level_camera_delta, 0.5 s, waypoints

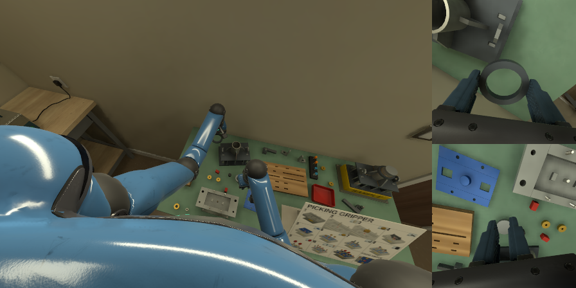R 143 740 223, 0 100 4, -98 0 -18, 18. L 6 762 524, 0 100 2, -97 0 -23, 71. Base. Camera 902, 0 85 53, 100 0 0

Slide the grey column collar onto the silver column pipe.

R500500500 L601462457499538501490 B500500500
